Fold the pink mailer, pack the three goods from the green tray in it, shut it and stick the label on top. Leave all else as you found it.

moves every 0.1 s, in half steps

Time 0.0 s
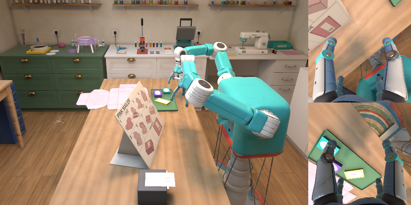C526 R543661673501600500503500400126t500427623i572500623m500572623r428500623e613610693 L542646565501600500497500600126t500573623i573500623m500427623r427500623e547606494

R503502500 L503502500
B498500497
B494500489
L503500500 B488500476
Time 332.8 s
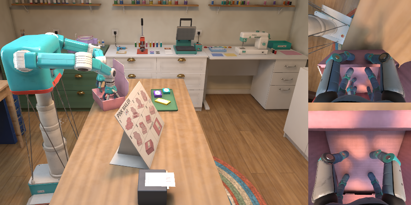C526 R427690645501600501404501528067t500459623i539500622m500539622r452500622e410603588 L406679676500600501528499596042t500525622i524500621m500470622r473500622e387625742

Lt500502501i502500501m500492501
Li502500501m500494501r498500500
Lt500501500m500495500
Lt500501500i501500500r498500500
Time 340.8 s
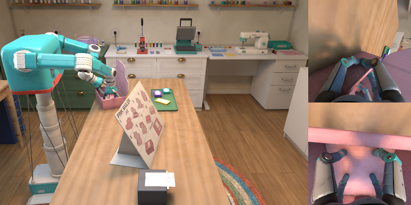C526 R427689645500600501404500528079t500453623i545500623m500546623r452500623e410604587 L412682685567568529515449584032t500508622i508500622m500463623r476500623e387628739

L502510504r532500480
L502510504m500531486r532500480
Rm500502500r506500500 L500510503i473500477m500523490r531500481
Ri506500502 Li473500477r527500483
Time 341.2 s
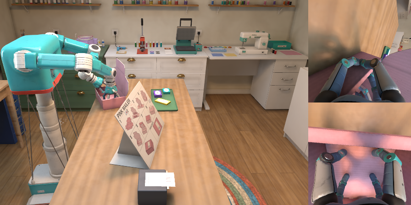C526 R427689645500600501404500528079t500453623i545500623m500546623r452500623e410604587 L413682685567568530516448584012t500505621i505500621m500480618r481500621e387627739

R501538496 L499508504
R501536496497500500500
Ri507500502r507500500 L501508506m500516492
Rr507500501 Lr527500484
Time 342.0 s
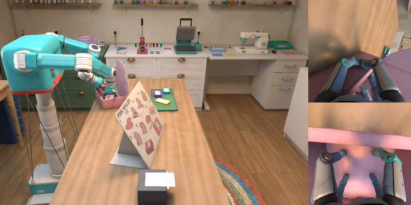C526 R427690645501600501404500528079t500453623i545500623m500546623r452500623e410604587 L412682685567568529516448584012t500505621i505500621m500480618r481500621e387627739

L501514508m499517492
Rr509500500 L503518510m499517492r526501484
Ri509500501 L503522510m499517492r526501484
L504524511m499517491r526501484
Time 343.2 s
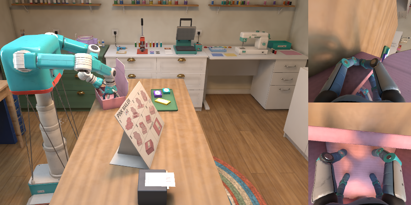C526 R427689645501600501404501527079t500453623i545500623m500546623r454500623e410604588 L413683686568567529515448584012t500505621i505500621m500480618r481500621e386628740

hold
hold
R502534497498504503500t500507500i497500501m500494500r509500500 L507534513t500488492i482500488m500510496r518500491
R502528497498506503500t500512500i489500500m500488500r513500500 L507530511t500498499i497500498m500502499r503500499
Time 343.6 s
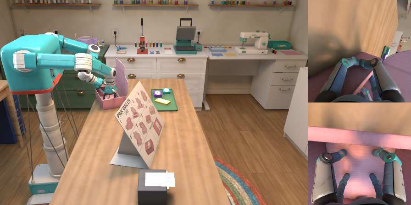C526 R427689645501600501404500527079t500453623i545500623m500546623r454500623e410604587 L413683686568567529515448584012t500505621i505500621m500480618r481500621e386628740

R504522498497508500500t500512500i488500500r512500500 L505526509t500501500i501500500m500499500r499500500
R507518501497508500500t500507500i488500500m500489500 L505520507t500502500i502500500m500497501r497500501
R509512502497508500500t500505500i489500500m500495500 L505508504t500503499i503500499m500497500r497500500
R510508503497508500500i495500500m500495500r512500500 L503504502t500508500i508500500m500493501r494500500
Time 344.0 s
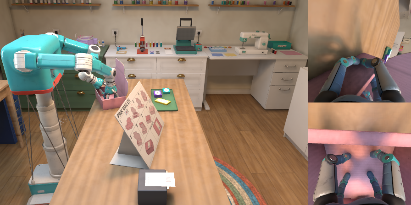C526 R426689645500600501405500532056t500465623i540500623m500535623r457500623e410604587 L413684686567568529516448584017t500508622i508500621m500477619r478500622e386629740

R512502504497506500500i494500500r507500500 L503500500t500516501i516500501m500485503r488500501
R512496504497506500500i496500500m500498500r505500500 L502498497t500515502i516500502m500481504r486500501
R509482505t500501500i498500500m500498500r501500500 L502498494t500511501i512500502m500481503
R508468503i498500500m500500499r504500500e502442481 L503498492m500495502r498500501
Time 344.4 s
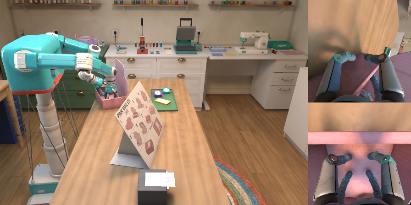C526 R427687645500600500407500536050t500468623i533500623m500532623r465500623e410603587 L412683686566568530516448584051t500524623i523500622m500460623r465500622e387628739

R507464501m500500499e503438477 L504500495i503500501m500504501r504500501
R508464499m500501500e500442477 L502502497498500503500t500501500m500509500r508500500
R508460499e498440473 L498500496492500517500m500509500r508500500
R510454497e497434472 L497500495487500533500i501500500m500509500r506500500
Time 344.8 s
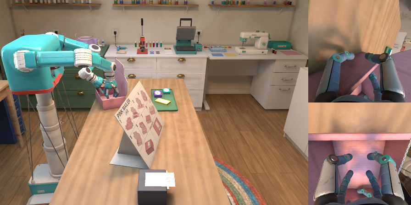C526 R427678644500600500407500536050t500469623i532500623m500532623r468500623e410596585 L412682685563572528518451585049t500526623i526500623m500464623r470500623e387627741

R508452496t500499500 L497498495483500540500m500508500
R511452493 L497498495482500539500m500507500
R515464481 L495500493482500539500e495490522
R522476469 L497500495483500540500
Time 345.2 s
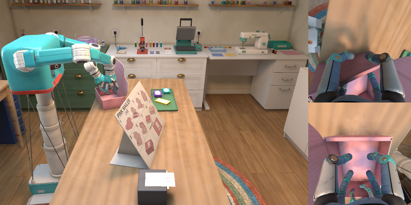C526 R428668641500600500407500536051t500468623i532500623m500532623r468500623e410589581 L410681684539590517530470590041t500526623i526500623m500472623r473500623e386625746

R524492460m500499500 L499498494483500540500
R525504456 L498500493482500542500
R527508453 L498500496482500542500
R526506457 L499498494484500536500
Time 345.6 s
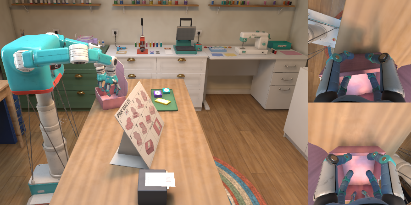C526 R431666632500600500407500537050t500468623i532500623m500532623r468500623e409588572 L408680683513599506536489593040t500526623i526500623m500473623r473500623e385625748

R520506475 L501500496490500523500
hold
hold
hold
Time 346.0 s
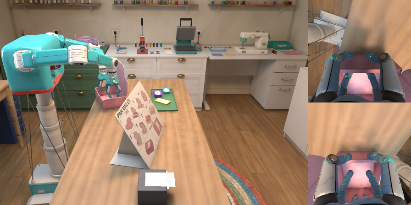C526 R433667627500600500407500536050t500468623i532500623m500532623r468500623e409589570 L407679683500600500536500593039t500526623i526500623m500473623r473500623e384626749

hold
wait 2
L503506500
hold
hold
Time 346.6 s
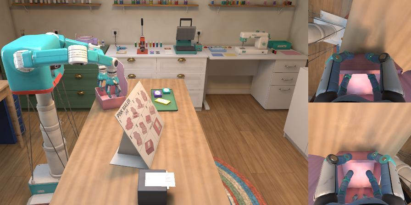C526 R433667627500600500407500537050t500468623i532500623m500532623r468500623e409589570 L406679683500600500536500593039t500526623i526500623m500473623r473500623e384626749

hold
R508516506t500505500i494500500m500495500r506500500e494476485 L507506498t500497500i495500499m500505499r505500499
R507530508e496482489 Lt500487495i480500492m500520492r520500492
R507536508t500505500m500495500e496484489 L507508498t500497499i494500498m500506498r506500498
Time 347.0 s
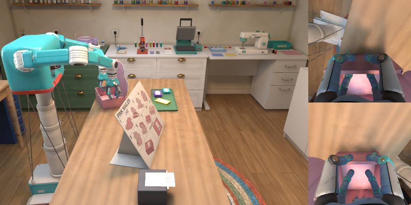C526 R433670628500600500407500536043t500472623i528500623m500528623r473500623e409590571 L407680683500600500536500593024t500519621i517500620m500482620r482500620e384626749

R508534506t500505500i494500500m500495500r506500500 Lt500487494i481500491m500519491r519500491
R507536508t500505500m500495500 L505508497t500505503i508500504m500492504r493500504
R508536506t500509497i486500495m500487495r514500495 Li510500505r492500504
R509536505t500502500i498500500m500498500r501500500 L507508498t500508504i512500505m500488505r488500505
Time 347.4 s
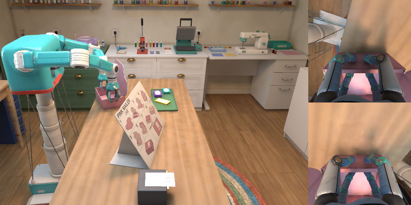C526 R433678629500600500407500536027t500479622i519500622m500520621r481500622e409594573 L407680683500600500536500593028t500521623i521500623m500480622r480500622e384626748

R510532503500500500500r499500500 L507508498t500503501i506500502m500494502r494500502
R509522502r495500502 Li501500500m500499500r498500500
Rm500502501 L505504497i498500500r501500500
Ri501500500 Li498500499
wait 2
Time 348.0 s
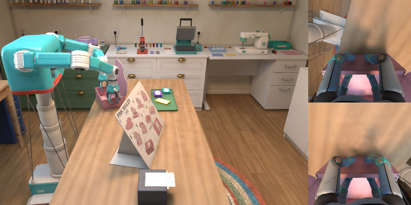C526 R433681629500600500407500536031t500478623i522500623m500522623r478500623e410597573 L407681682500600500536500593032t500523623i522500623m500477623r477500623e384627748

hold
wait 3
Rt500505500i495500500m500495500r505500500 Lt500495500i496500500m500505500r506500500
hold
Rt500505500i495500500m500495500r505500500 Li496500500m500505500
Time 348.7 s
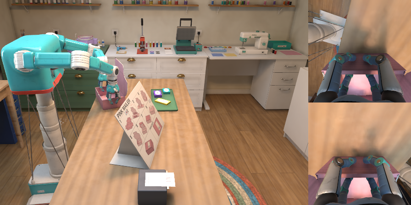C526 R433681629500600500407500536024t500482623i519500623m500519623r481500623e410597573 L407681682500600500536500593025t500519623i520500623m500480623r481500624e384627748

Rt500505500i495500500m500495500r506500500 Lt500495500i496500500m500505500r506500499
Rt500505500i495500500m500495500r506500500 Lt500495500i496500500m500505500r506500500
Rt500505500i495500500m500495500r506500500 Li496500500m500505500
Rt500505500i494500500m500500499r501500499 Lt500495500i495500500m500506500r500500499
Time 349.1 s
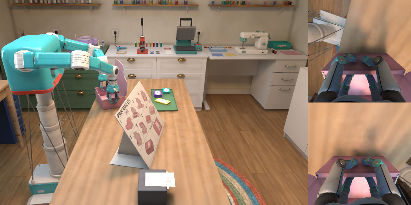C526 R433681629500600500407500536016t500486624i514500624m500516624r484500625e410597573 L407681682500600500536500593017t500514623i516500623m500484624r485500624e384627748

Rt500500499i494500500r500500499 Lt500501500i495500500m500500499
Rt500504498i495500497m500493497r508500496 Lt500501500i495500500
Rt500508495i489500493m500485493r516500492 Lt500496497i496500497m500508496r508500497
Rt500510495i487500491m500482492r519500491 Lt500490495i488500493m500516493r516500493
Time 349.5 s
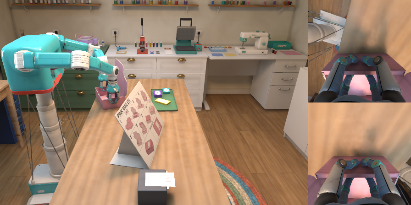C526 R433681629500600500407500536014t500488623i512500623m500515623r485500623e410597573 L407681682500600500536500593017t500514623i513500624m500484623r484500623e384627748

Rm500485493r517500492 Lt500485493i482500489m500522489r522500489
Ri488500493 Li482500489m500521489r521500489
hold
Rr515500492 Lt500488493
hold
Li483500490
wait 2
